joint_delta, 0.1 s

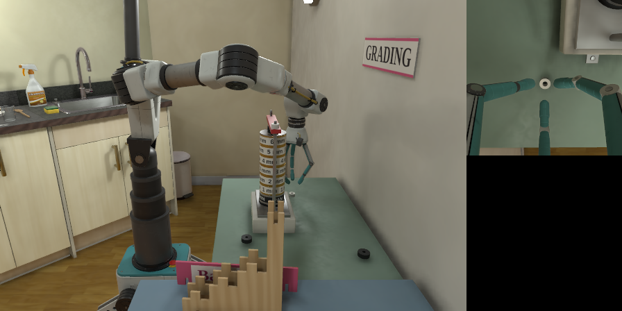R joints 109 34 -124 86 -75 66 77, 580 -142 68, -1 0 -100, -85 53 1, 32, tips 0 -22 200, 20 11 199, -19 11 200. Torso joints 299. Base. Camera 355 -1303 569, 0 95 -33, 100 -1 -2

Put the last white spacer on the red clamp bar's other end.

R475484496495482475518500t500500500i500500500m500500500 B500500500
